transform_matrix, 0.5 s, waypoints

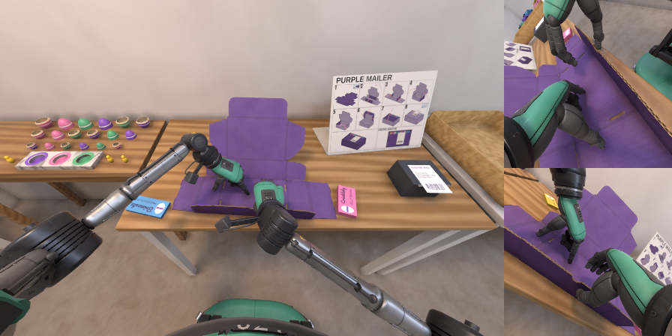R 407 -4 65, 26 2 -96, 96 9 27, 49, tips 18 18 124, 21 82 125, 4 82 126, -12 83 122, -28 85 109. L 480 98 17, 1 9 -100, 3 100 9, 72, tips 15 12 123, 15 -106 123, 6 -43 74, -10 -40 66, -21 -39 60. Base. Head 3 43. Camera 120 4 550, 66 4 -75, 5 -100 0
right matrix: -0.089 0.960 0.265 0.407 0.996 0.086 0.022 -0.004 -0.001 0.266 -0.964 0.065; gripper: 0.049; thumb: 0.018 0.018 0.124; index: 0.021 0.082 0.125; middle: 0.004 0.082 0.126; ring: -0.012 0.083 0.122; little: -0.028 0.085 0.109
left matrix: -1.000 0.029 0.013 0.480 0.030 0.996 0.089 0.098 -0.010 0.089 -0.996 0.017; gripper: 0.072; thumb: 0.015 0.012 0.123; index: 0.015 -0.106 0.123; middle: 0.006 -0.043 0.074; ring: -0.010 -0.040 0.066; little: -0.021 -0.039 0.060
base: 0.000 0.000 0.000
head: 0.054 0.758

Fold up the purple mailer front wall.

right matrix: -0.111 0.952 0.287 0.381 0.994 0.107 0.029 -0.006 -0.003 0.288 -0.958 0.050; gripper: 0.055; thumb: 0.015 0.012 0.124
left matrix: -0.999 0.038 0.005 0.477 0.038 0.992 0.124 0.101 0.000 0.124 -0.992 0.009; gripper: 0.057; index: 0.020 -0.098 0.126; middle: 0.006 -0.043 0.075; little: -0.022 -0.039 0.061
